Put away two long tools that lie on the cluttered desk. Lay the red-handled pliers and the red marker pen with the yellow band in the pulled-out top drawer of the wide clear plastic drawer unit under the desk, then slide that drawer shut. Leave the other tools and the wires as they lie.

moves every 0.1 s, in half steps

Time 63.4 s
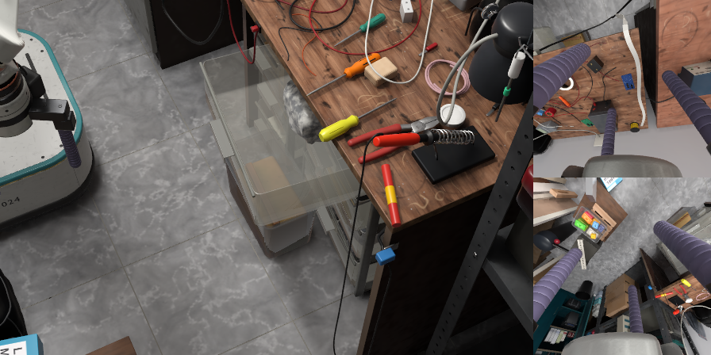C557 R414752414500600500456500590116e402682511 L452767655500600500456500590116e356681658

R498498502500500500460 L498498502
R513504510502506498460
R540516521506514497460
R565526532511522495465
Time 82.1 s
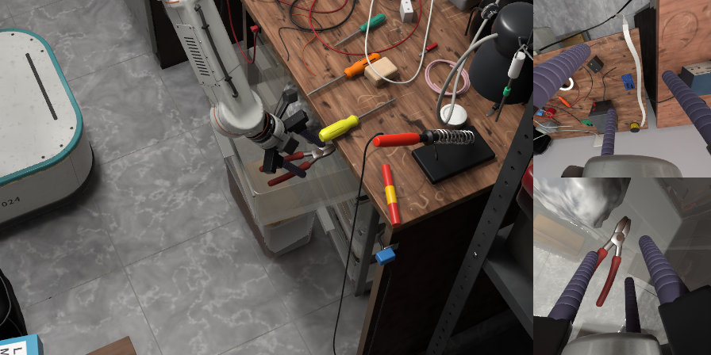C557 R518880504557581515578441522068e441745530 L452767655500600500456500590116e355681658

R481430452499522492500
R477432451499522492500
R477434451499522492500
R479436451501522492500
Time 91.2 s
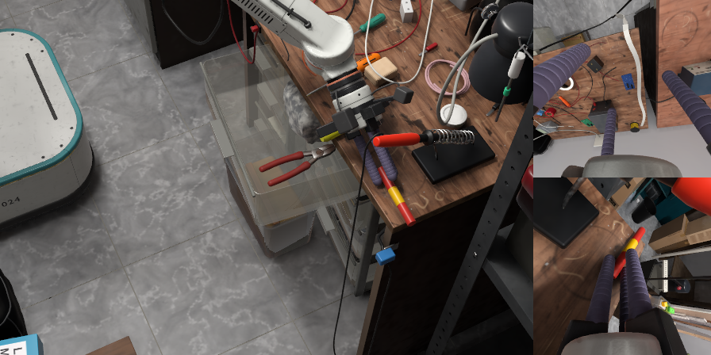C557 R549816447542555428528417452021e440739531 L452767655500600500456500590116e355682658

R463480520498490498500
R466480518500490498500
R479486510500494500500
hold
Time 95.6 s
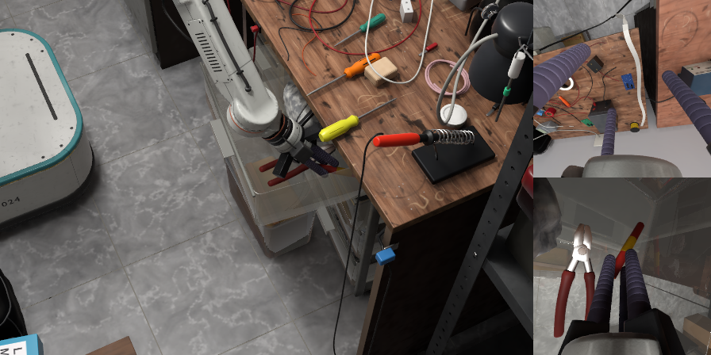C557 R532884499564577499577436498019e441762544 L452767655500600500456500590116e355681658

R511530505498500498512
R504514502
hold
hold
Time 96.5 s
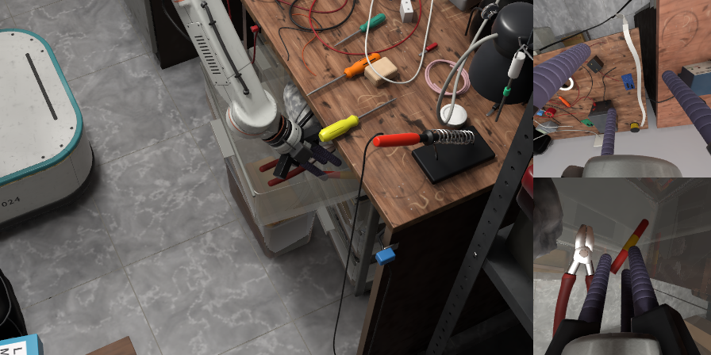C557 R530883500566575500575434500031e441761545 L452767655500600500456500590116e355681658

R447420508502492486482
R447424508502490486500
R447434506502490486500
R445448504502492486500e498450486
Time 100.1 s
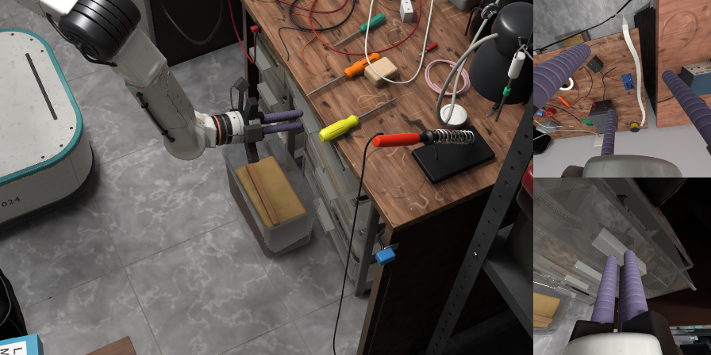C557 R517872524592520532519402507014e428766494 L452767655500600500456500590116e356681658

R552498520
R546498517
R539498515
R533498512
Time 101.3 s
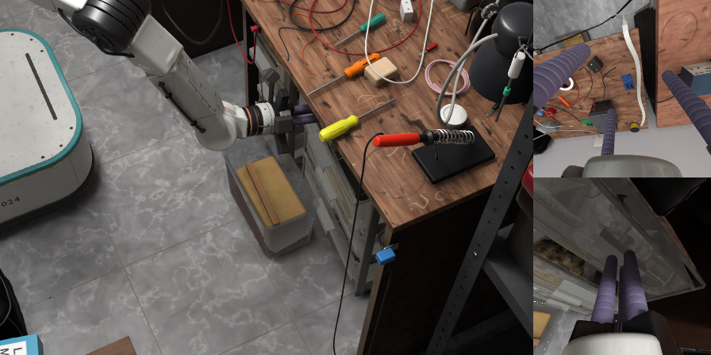C557 R531872529592521532519402507014e431769502 L452767655500600500456500590116e356682658

R449492484500500500540
R423488473500500500540
R413484470500500500540
R415488470500498498540e475484455
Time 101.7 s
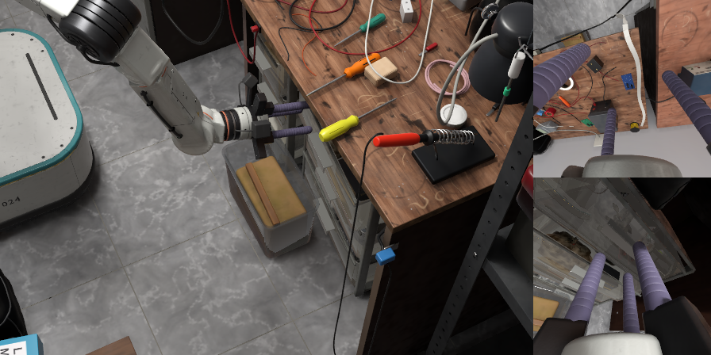C557 R517870524592521532520402507054e427764491 L452767655500600500456500590116e355681658

R422490475500498498540
R432492480500498498540
R444492481500500498524
R465494488
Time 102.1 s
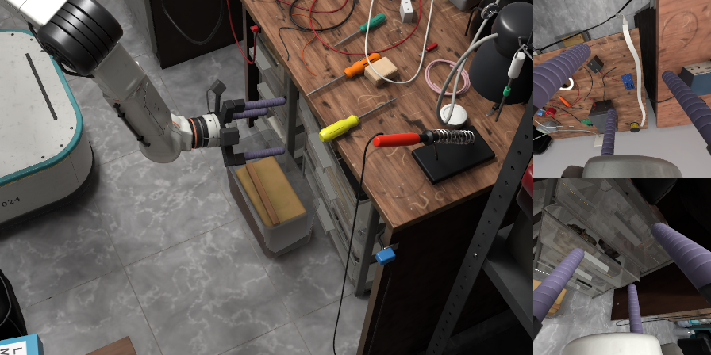C557 R502869519592521532520402507116e421761483 L452767655500600500456500590116e355682658

R486494496
hold
hold
hold
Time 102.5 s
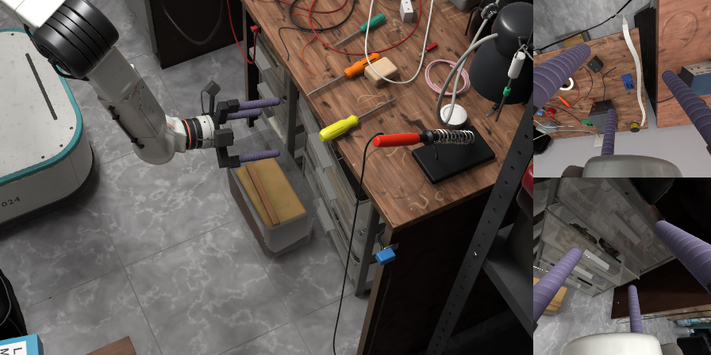C557 R501869518592520532519402507116e420761482 L452767655500600500456500590116e355682658

hold
R498498498
R500498498
R500498500
hold
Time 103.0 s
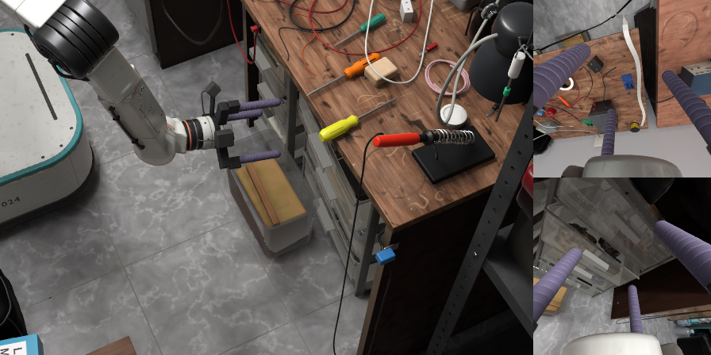C557 R501869518592520532519402507116e420761482 L452767655500600500456500590116e355682658

hold
hold
hold
hold
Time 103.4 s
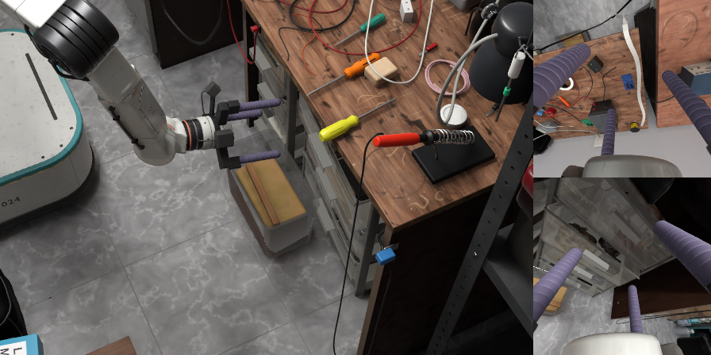C557 R501869518592520532519402507116e420761482 L452767655500600500456500590116e355682658

hold
hold
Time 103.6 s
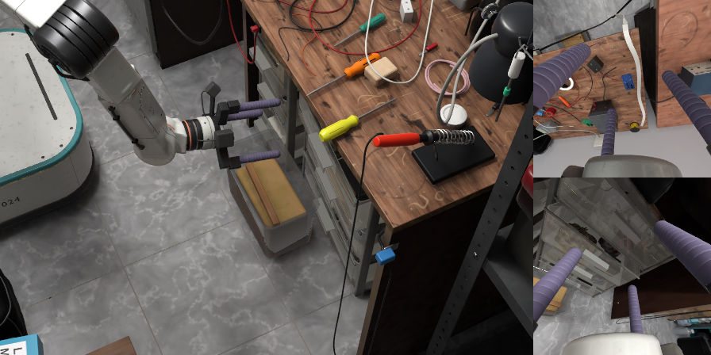C557 R501869518592520532519402507116e420761482 L452767655500600500456500590116e355682658

hold
hold
hold
hold
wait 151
done
